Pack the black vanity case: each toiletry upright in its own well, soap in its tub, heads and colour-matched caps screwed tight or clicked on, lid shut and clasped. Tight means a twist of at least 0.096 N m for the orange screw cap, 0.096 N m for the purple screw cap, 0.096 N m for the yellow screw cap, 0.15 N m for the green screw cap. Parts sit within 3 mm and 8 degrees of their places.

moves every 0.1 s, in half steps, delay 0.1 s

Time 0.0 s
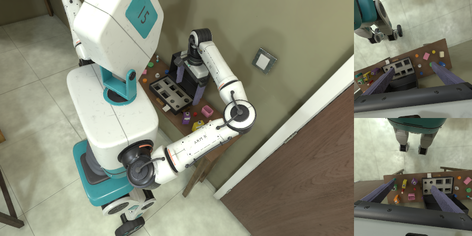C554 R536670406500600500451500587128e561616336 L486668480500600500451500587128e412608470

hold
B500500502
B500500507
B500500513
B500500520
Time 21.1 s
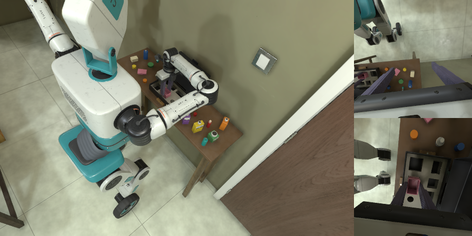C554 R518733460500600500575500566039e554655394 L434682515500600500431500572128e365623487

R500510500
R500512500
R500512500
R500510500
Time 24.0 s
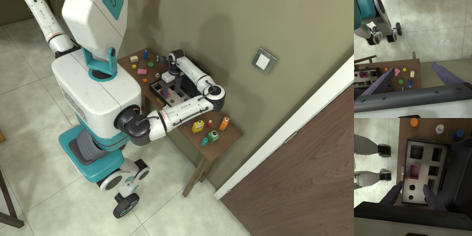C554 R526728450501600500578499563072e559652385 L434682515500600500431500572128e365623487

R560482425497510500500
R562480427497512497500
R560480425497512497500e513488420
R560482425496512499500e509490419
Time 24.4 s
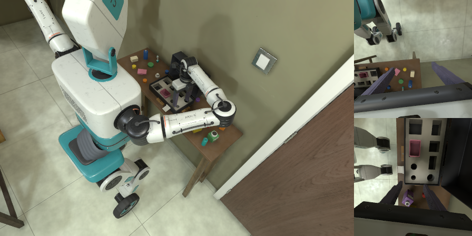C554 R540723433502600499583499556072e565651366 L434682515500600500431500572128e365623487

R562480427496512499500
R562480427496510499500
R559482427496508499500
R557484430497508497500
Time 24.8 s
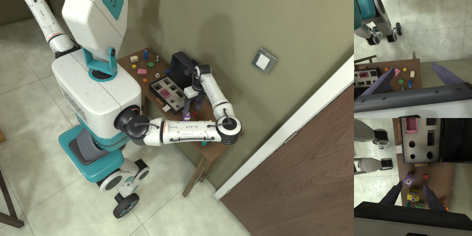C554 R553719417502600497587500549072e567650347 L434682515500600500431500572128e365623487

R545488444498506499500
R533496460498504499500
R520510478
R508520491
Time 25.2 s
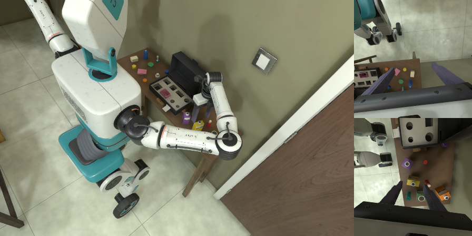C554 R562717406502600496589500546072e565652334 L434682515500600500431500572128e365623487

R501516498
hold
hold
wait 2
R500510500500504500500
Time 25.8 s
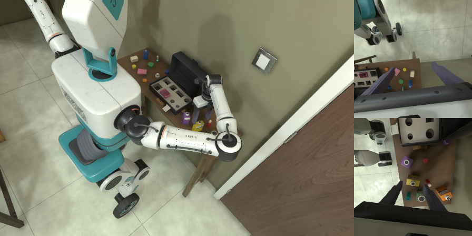C554 R563720405503600495589500546072e565654333 L434682515500600500431500572128e365623487

R497522500
R498538499500504500500e502508501
R500546500500504500500e502508501
R500540500
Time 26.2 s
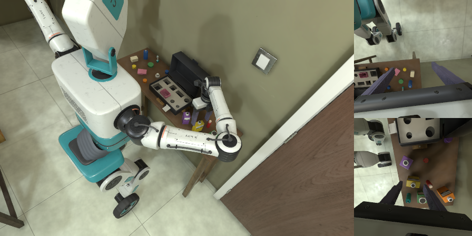C554 R563723405503600495590500544072e565655333 L434682515500600500431500572128e365623487

R500528500
R500514500
hold
hold
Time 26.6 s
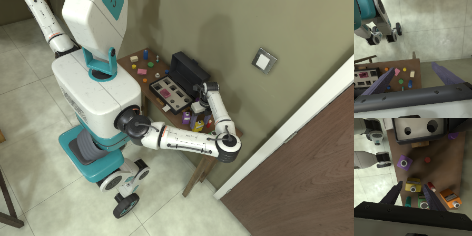C554 R563731405502600495591500542072e566657334 L434682515500600500431500572128e365623487

hold
R500500500
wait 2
R500500500500500500460
R500500500500500500460
R500500500500500500460
hold
R500500500500500500460
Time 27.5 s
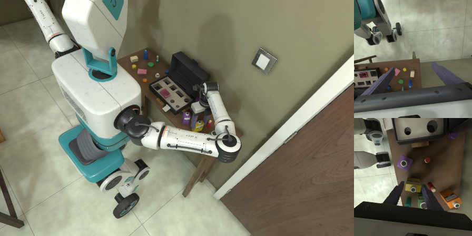C554 R563731405503600495591500542052e566657334 L434682515500600500431500572128e365623487

R500500500500500500490
R500500500500500500490
R500500500500500500490
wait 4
R500484500
R500466500
R500440500
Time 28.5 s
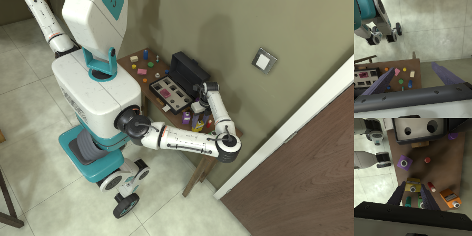C554 R563730405502600495591500542051e566656334 L434682515500600500431500572128e365623487

R499420502
R494412513499492502500
R488420531499480502500e499460536
R479448558500458500500
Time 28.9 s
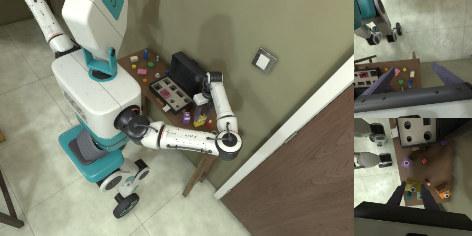C554 R562716406503600496590500543051e565651334 L434682515500600500431500572128e365623487

R470478579500436500500
R465500588500420500500
R464508589500412500500
R466510586503410500500
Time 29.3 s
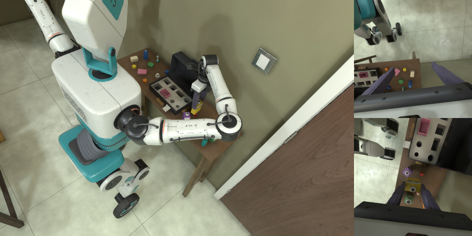C554 R556707422504600496561501579051e566646351 L434682515500600500431500572128e365623487

R469510583503410500500e490498572
R467512582502412501500
R465510585502412501500
R464512589503412500500
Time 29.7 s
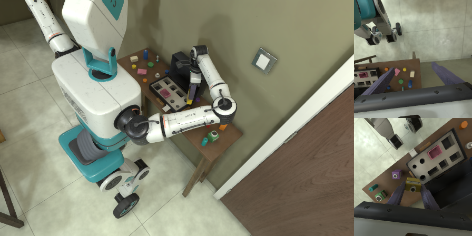C554 R548710440505600499497501600051e564647368 L434682515500600500431500572128e365623487

R464516589501418498500
R468528574501438498500
R479540555503460500500
R490544528503480500500
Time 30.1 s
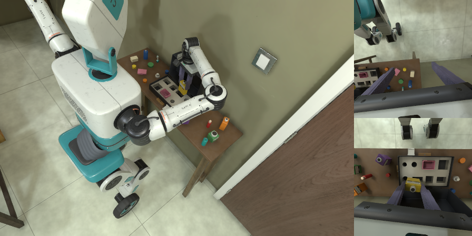C554 R540714459504600502442501581051e558650385 L434682515500600500431500572128e365623487

R498536509
R500520500
R500506500500500500500
hold
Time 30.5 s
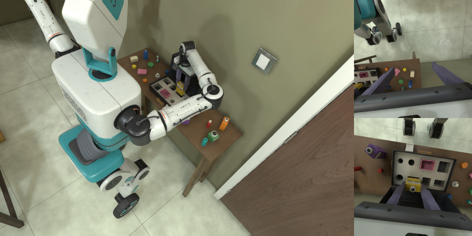C554 R539721463504600504435500576051e558654388 L434682515500600500431500572128e365623487

R498500499
hold
hold
hold
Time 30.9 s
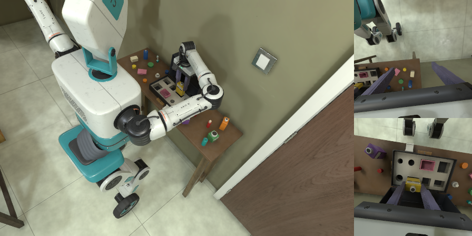C554 R539721463504600503435500576051e558654388 L434682515500600500431500572128e365623487

R500502500
R500506500
R500510500
R500512500502500501500
R500512500
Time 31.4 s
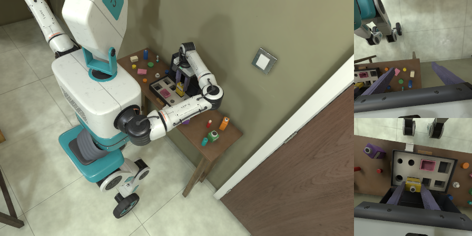C554 R539723463504600503435500576051e558655388 L434682515500600500431500572128e365623487

R501512498
R501512498
R500510500
R500510500
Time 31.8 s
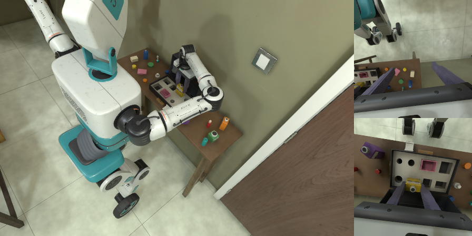C554 R539726462504600504435499576051e558656388 L434682515500600500431500572128e365623487

R500512500
R500512500
R500510500
R500510500
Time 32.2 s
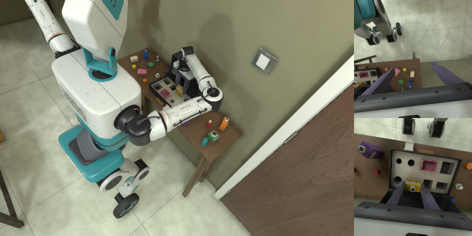C554 R539728463504600504435499576051e558658388 L434682515500600500431500572128e365623487

R500512500
R500510500
R500506500
hold
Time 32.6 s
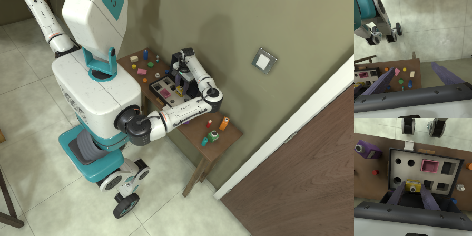C554 R539730463503600504435499576051e558659388 L434682515500600500431500572128e365623487

hold
R500500500500500500510
hold
hold
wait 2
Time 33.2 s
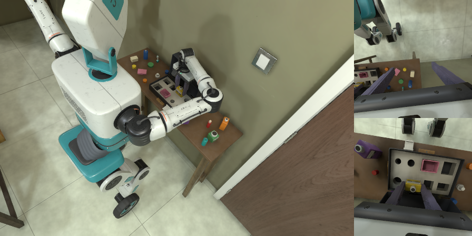C554 R539730463504600504435499576061e558659388 L434682515500600500431500572128e365623487

hold
R500484500
R501464498
R507444488
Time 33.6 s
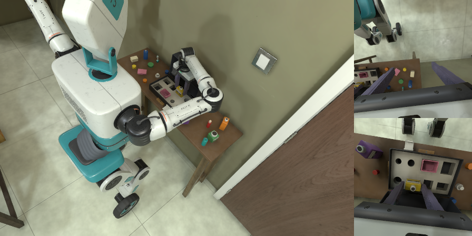C554 R539728463504600504435499576061e558658388 L434682515500600500431500572128e365623487

R516436474
R533454450499502502500e520472447
R548480425
R555500413497504500500
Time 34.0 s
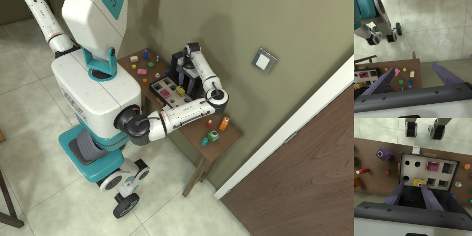C554 R545717454503600504435499576061e561652381 L434682515500600500431500572128e365623487

R556508412496504502500
R556512409497504503500
R556512409497506503500
R557510410496506502500
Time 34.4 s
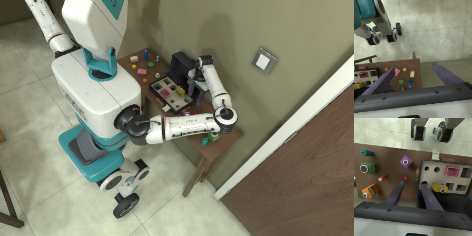C554 R557719434502600503438499578061e567654361 L434682515500600500431500572128e365623487

R557510410496504502500
R557512410497504500500e494506415
R557512410497504500500
R557510410499504502500
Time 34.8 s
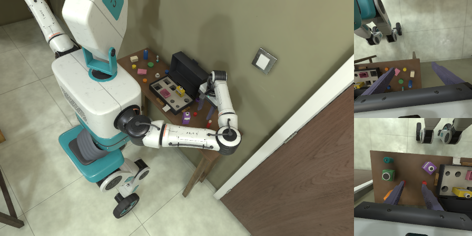C554 R570721414501600502441499580061e567657341 L434682515500600500431500572128e365623487

R555510413499504502500
R549510424497504500500
R539512439
R523520465497502500500
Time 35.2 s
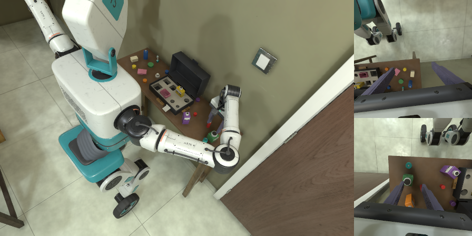C554 R581723397500600501443499582061e563660325 L434682515500600500431500572128e365623487

R509524486
R503516497
R500506500
hold
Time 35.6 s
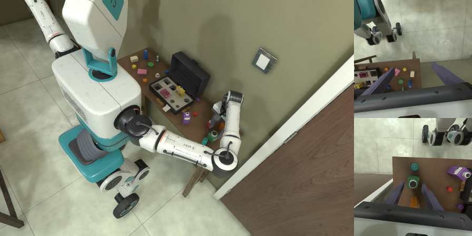C554 R584727393500600500443500582061e562661321 L434682515500600500431500572128e365623487

hold
hold
R500510500500502500491
R500522500
R500528500
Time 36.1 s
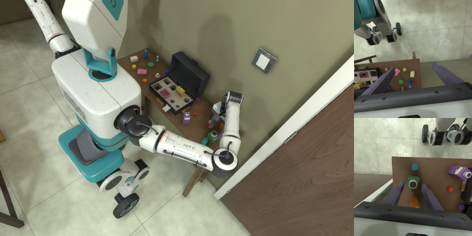C554 R583729393500600500444500583061e562662322 L434682515500600500431500572128e365623487

R500526500
R500516500
hold
hold
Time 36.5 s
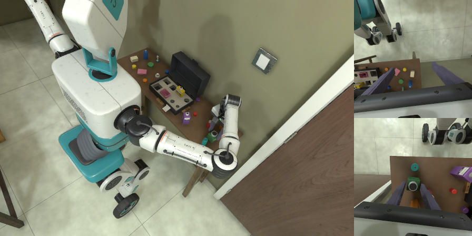C554 R583733394500600500444500583052e562663322 L434682515500600500431500572128e365623487

R500500500
hold
hold
R500500500500500500460
R500500500500500500460
R500500500500500500460
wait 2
R500500500500500500463
hold
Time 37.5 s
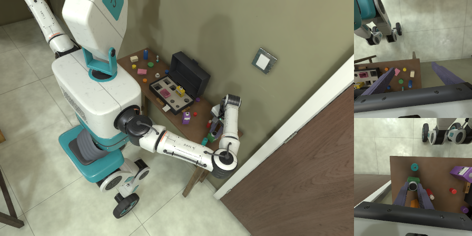C554 R583733394500600500444500583031e562663322 L434682515500600500431500572128e365623487

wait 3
R500484500
R500464500
R500436500e498478499
R499414502e499470502
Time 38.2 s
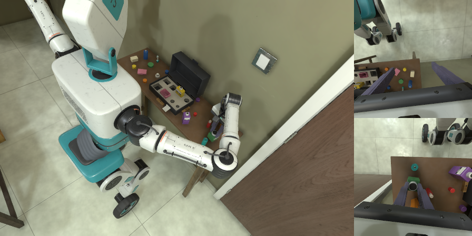C554 R583731394500600500444500583030e562662322 L434682515500600500431500572128e365623487

R487408513
R472418529
R451444551500498500500
R436472566
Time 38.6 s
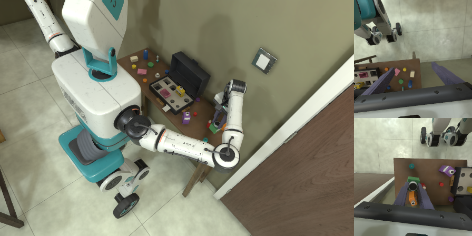C554 R580711397500600500444500583030e563656325 L434682515500600500431500572128e365623487

R428492576500498500500
R426500579499496502500e513482570
R424502578e509482574
R425500576502496501500e504480575
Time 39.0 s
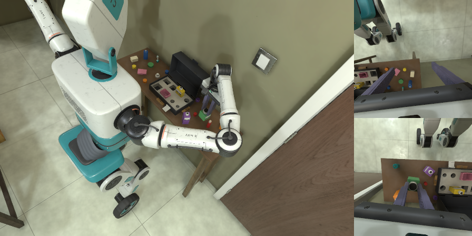C554 R565707412500600499442501582030e566652339 L434682515500600500431500572128e365623487

R425502576
R427500577502496501500
R426500579502496501500
R424502578502496501500
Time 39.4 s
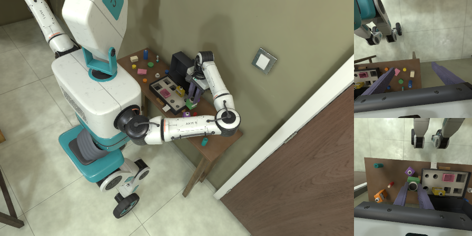C554 R549707429500600499440501580030e566648357 L434682515500600500431500572128e365623487

R425502576502494501500
R425500576
R427500577503496500500e463486586
R427500577501496498500
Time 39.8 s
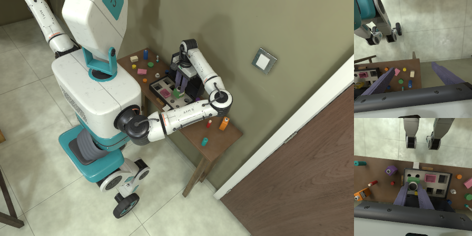C554 R534708444499600499438500578030e561647378 L434682515500600500431500572128e365623487

R425500576
R425504576502496501500
R433514570
R442528561503498500500
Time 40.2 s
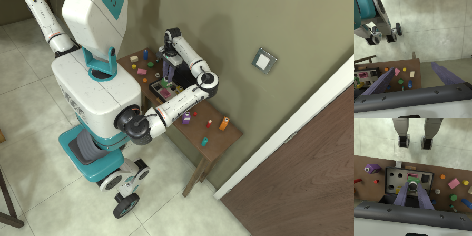C554 R515708463500600499435501576030e549645397 L434682515500600500431500572128e365623487

R460546543
R477558525
R494554511
R500540503
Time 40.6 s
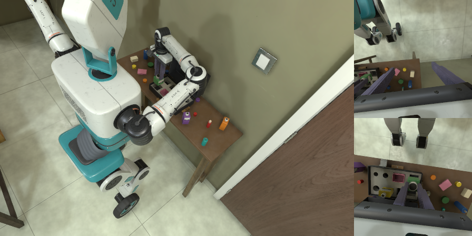C554 R506718473500600499435500576030e542650407 L434682515500600500431500572128e365623487

R500522500
hold
hold
hold
